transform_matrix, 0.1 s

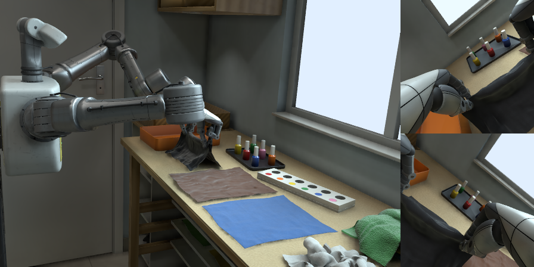R 635 -119 88, 0 0 -100, 100 5 0, 0, tips 17 43 135, 18 58 136, 7 48 68, -12 47 60. L 614 68 89, 0 1 -100, -100 -5 0, 0, tips 20 -57 132, 25 -72 135, 7 -72 134, -11 -70 132. Base. Camera -11 -1473 517, 40 88 -25, 91 -40 5
right matrix: -0.052 0.999 -0.005 0.635 0.999 0.052 0.003 -0.119 0.004 -0.005 -1.000 0.088; gripper: 0.000; thumb: 0.017 0.043 0.135; index: 0.018 0.058 0.136; middle: 0.007 0.048 0.068; ring: -0.012 0.047 0.060
left matrix: 0.046 -0.999 -0.002 0.614 -0.999 -0.046 0.005 0.068 -0.005 0.001 -1.000 0.089; gripper: 0.000; thumb: 0.020 -0.057 0.132; index: 0.025 -0.072 0.135; middle: 0.007 -0.072 0.134; ring: -0.011 -0.070 0.132
base: 0.000 0.000 0.000

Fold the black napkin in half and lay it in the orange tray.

right matrix: -0.051 0.999 -0.005 0.635 0.999 0.051 0.003 -0.119 0.003 -0.005 -1.000 0.107; thumb: 0.019 0.061 0.128; index: 0.021 0.040 0.130; ring: -0.011 0.046 0.060
left matrix: 0.046 -0.999 -0.002 0.614 -0.999 -0.046 0.006 0.067 -0.006 0.002 -1.000 0.109; thumb: 0.020 -0.064 0.129; index: 0.024 -0.067 0.134
